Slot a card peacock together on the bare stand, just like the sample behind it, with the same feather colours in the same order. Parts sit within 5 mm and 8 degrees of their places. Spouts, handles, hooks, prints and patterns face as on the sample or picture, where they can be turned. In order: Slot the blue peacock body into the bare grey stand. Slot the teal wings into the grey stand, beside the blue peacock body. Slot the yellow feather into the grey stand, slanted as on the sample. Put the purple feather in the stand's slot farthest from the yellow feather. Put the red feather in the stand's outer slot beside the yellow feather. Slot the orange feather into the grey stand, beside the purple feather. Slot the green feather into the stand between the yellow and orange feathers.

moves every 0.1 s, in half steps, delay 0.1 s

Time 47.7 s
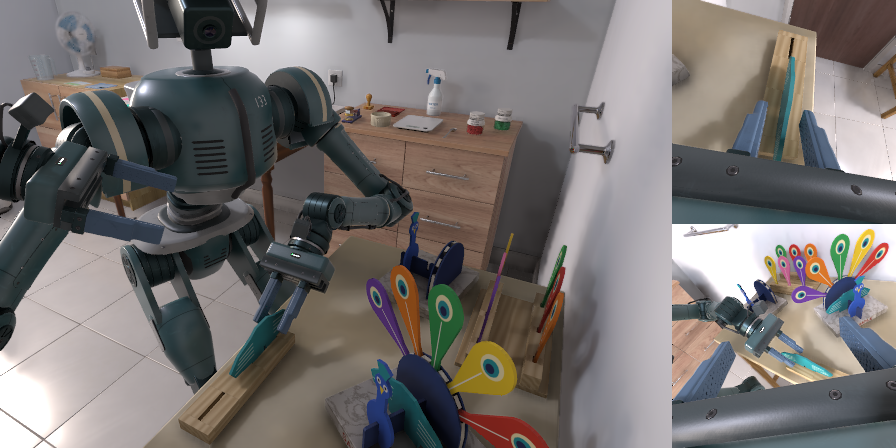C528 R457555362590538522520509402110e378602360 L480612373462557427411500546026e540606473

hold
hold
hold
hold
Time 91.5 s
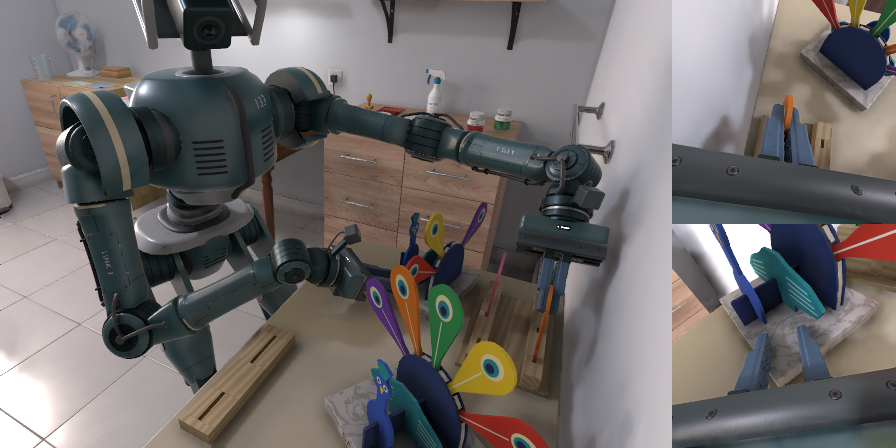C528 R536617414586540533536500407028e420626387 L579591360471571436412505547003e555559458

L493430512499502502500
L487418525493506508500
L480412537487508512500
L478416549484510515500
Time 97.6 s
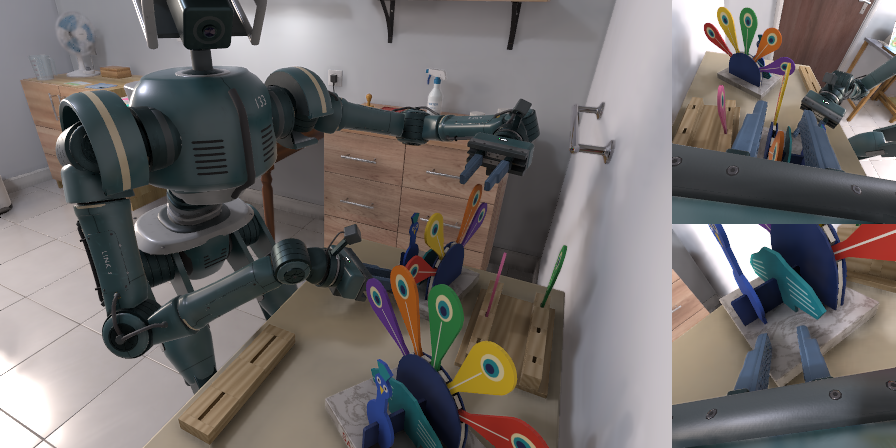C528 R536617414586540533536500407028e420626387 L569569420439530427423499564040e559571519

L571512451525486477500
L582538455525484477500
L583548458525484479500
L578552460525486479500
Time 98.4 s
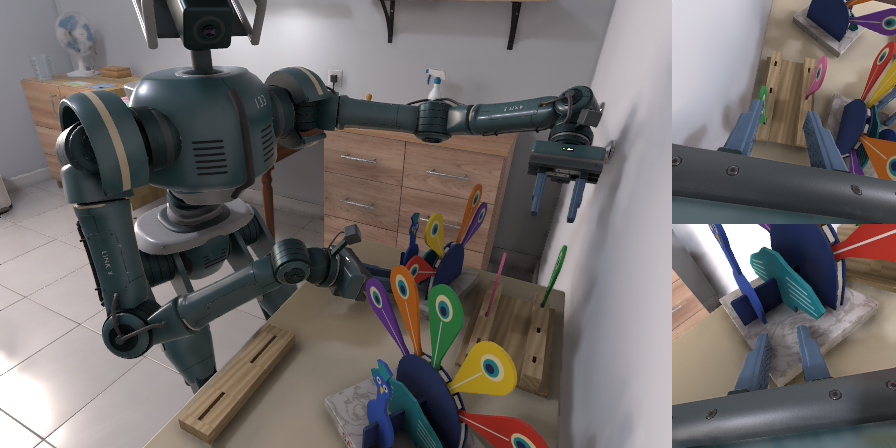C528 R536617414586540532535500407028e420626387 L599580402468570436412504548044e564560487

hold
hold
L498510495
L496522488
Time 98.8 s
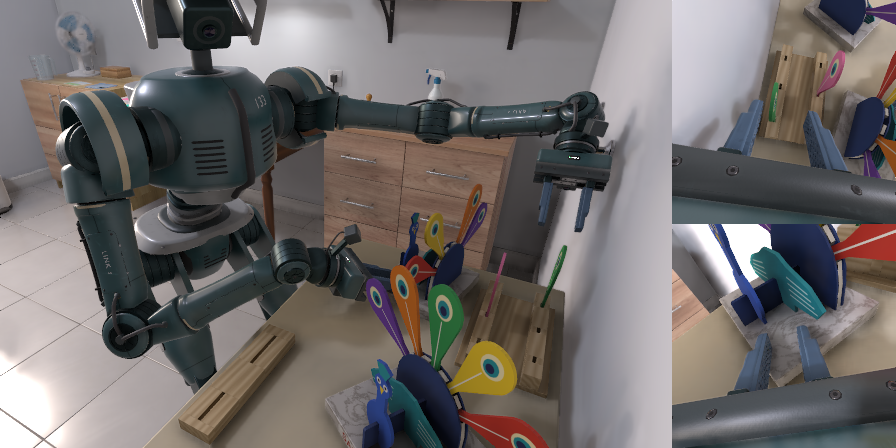C528 R536617414586540533536500407028e420626387 L600582401470571437412505547044e564560486

L493534478
L491540473
L491540473
L491538478
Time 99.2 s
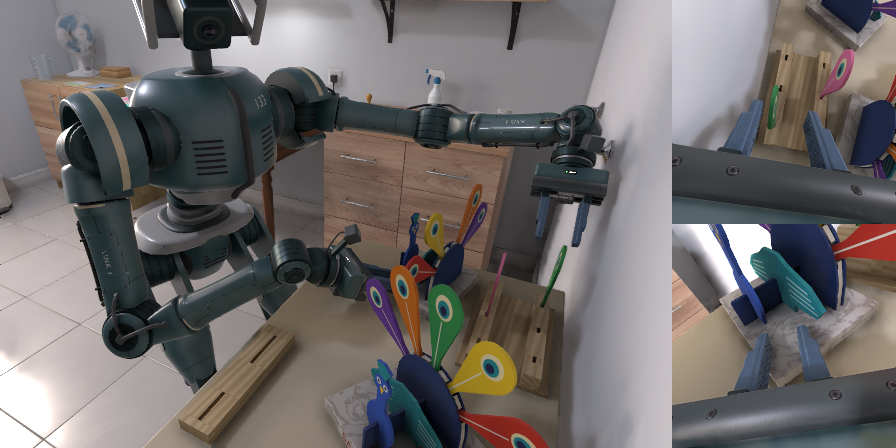C528 R536617414586540533536500407028e420626387 L598589396470571437412505547044e563564483

L494530483
L494520487
L496514492
L499508496
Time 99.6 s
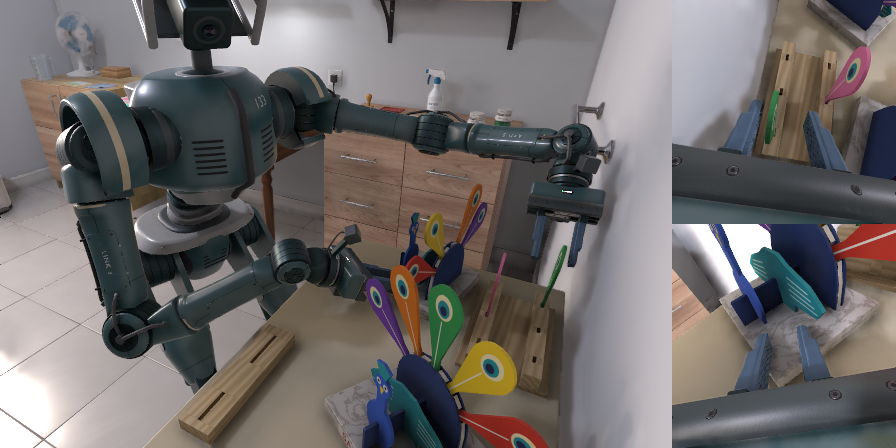C528 R536617414586540533536500407028e420626387 L596595393470571436412505547044e562566482

hold
hold
L503500499500500500460
L503500499500500500460
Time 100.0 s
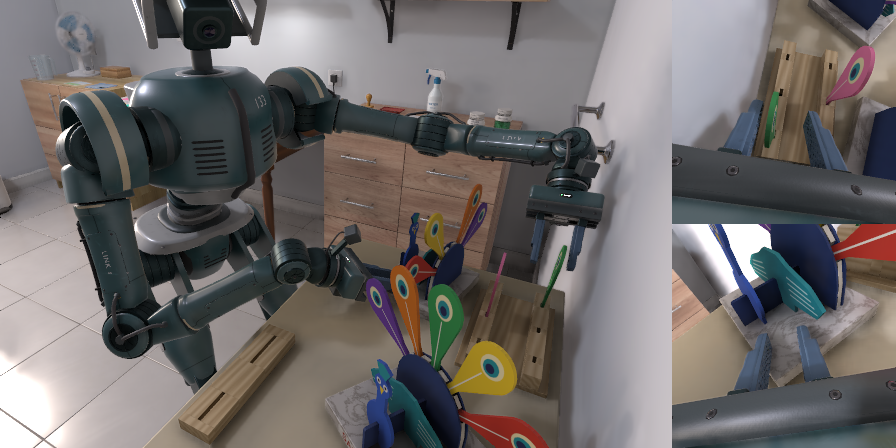C528 R536617414586540533536500407028e420626387 L596595392470571436412505547044e562566482

L500502500500500500460
L500502500500500500466
hold
hold
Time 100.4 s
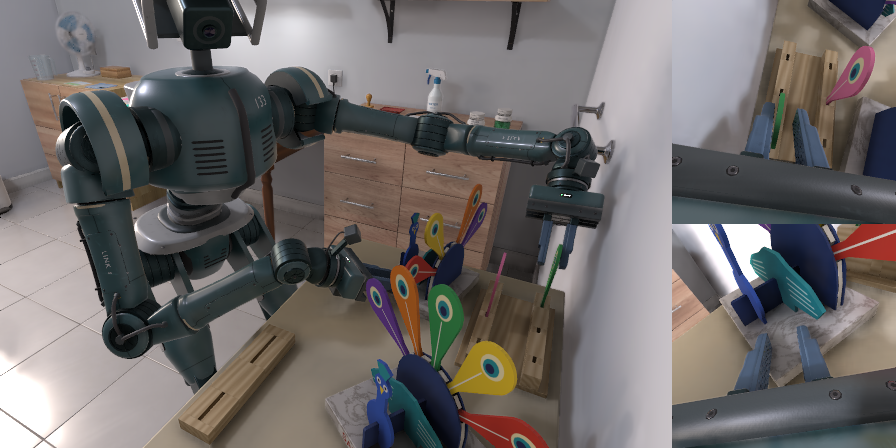C528 R536617414586540533536500407028e420626387 L596595392470571436412505547012e562566482

hold
hold
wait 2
L500496500
L500490500
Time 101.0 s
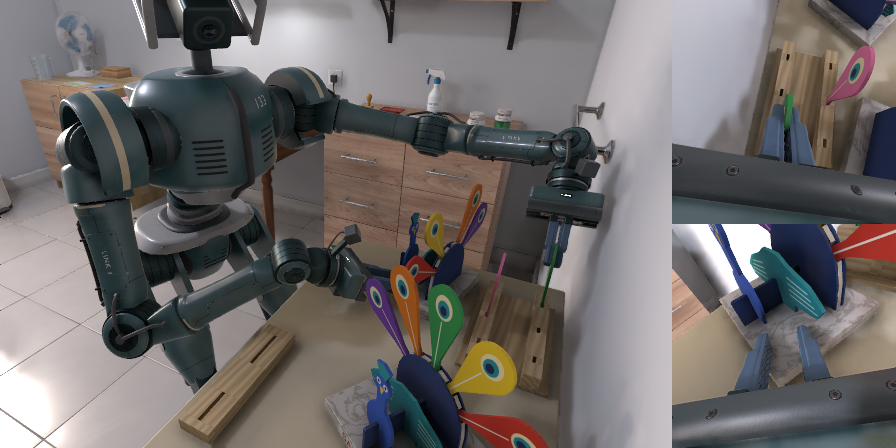C528 R536617414586540533536500407028e420626387 L596595392470571436412505547003e562566482

L500476500
L497462501
L481446506502502501500
L459436513502506501500
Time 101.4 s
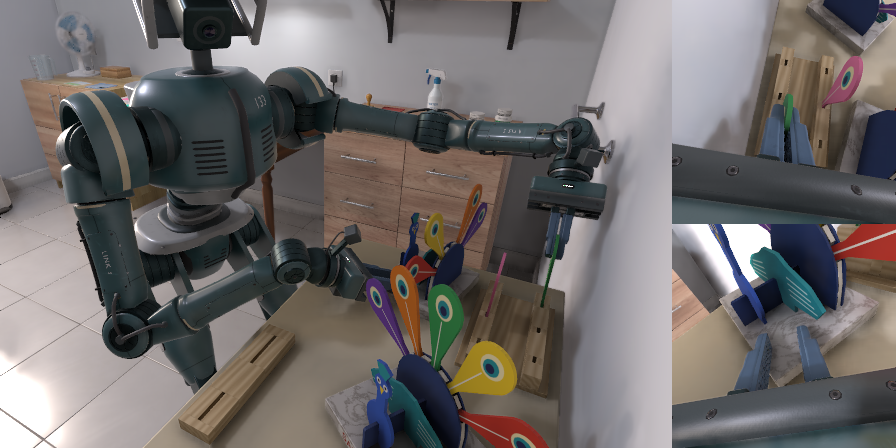C528 R536617414586540533536500407028e420626387 L595589393470571437412505547003e563563483

L440434519501510503500
L429436525501512504500
L421440531501512504500
L417444536503514503500
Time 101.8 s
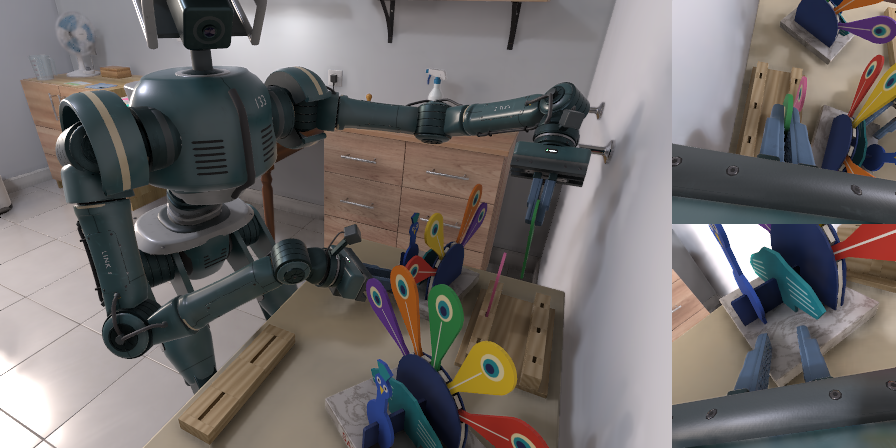C528 R536617414586540533536500407028e420626387 L581574397465571439415504553003e564560492

L415452539503514503500e501484543
L416460544502514505500
L418474549501514504500
L427490548501512503500
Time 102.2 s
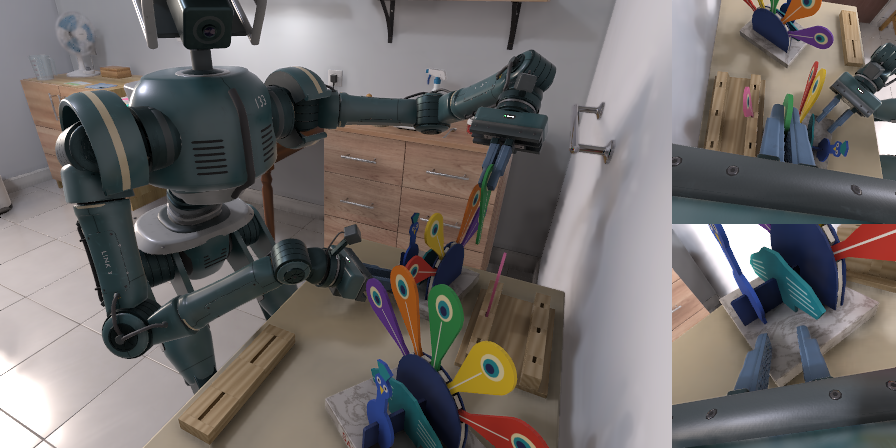C528 R536617414586540533536500407028e420626387 L563564407458572444421501561003e564558502

L453506536501508503500
L478516520
L494516506
hold
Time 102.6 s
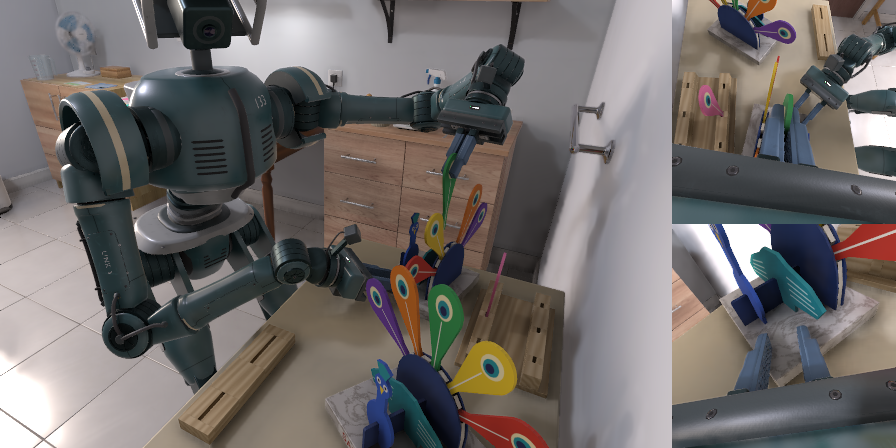C528 R536617414586540533536500407028e420626387 L553565413455571447424500565003e563559508

hold
hold
L509502493
L518504485
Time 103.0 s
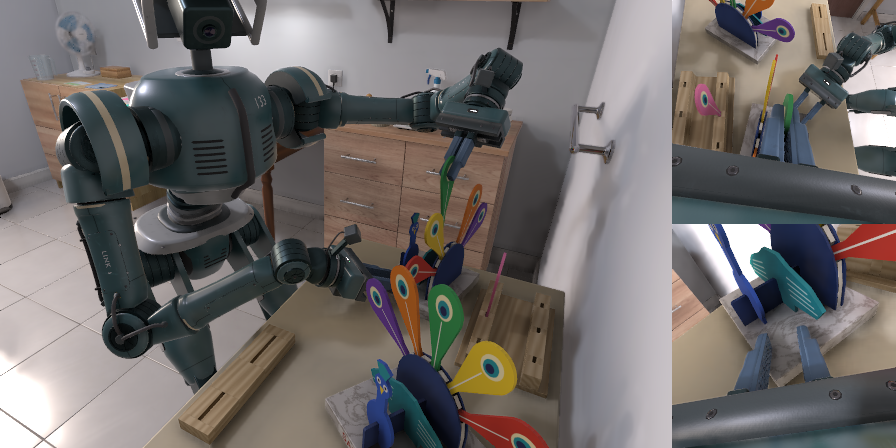C528 R536617414586540533536500407028e420626387 L554565413455571447424500565003e563559507

L521506484
L516508485
L512508490
L506510494
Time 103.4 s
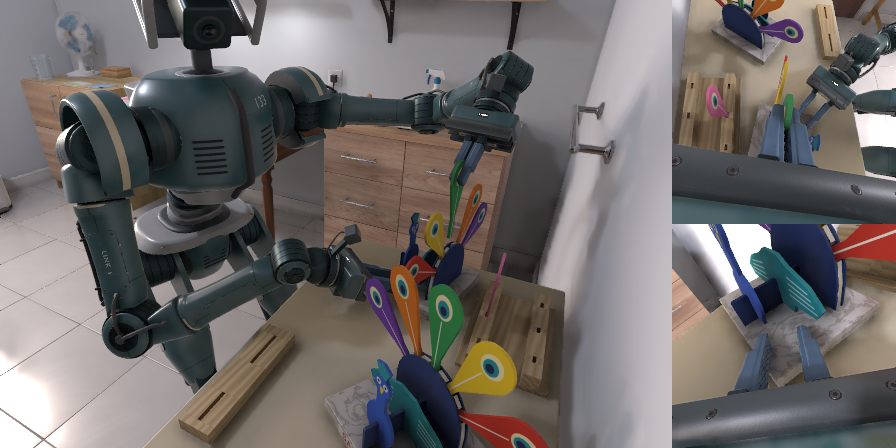C528 R536617414586540533536500407028e420626387 L557566410455571447424500565003e564560504

L503510499
L502512501
L503512499
L501514498
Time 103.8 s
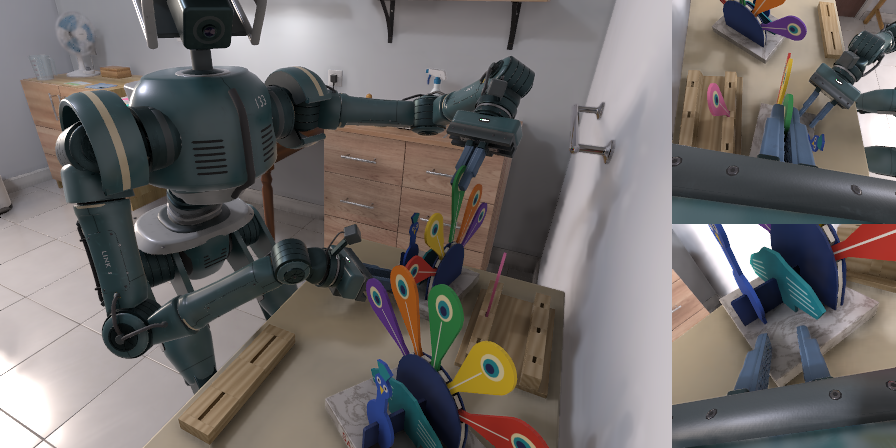C528 R536617414586540533536500407028e420626387 L558569410455571447424500565003e564561505

L501516498
L502520501
L502524501
L500524500
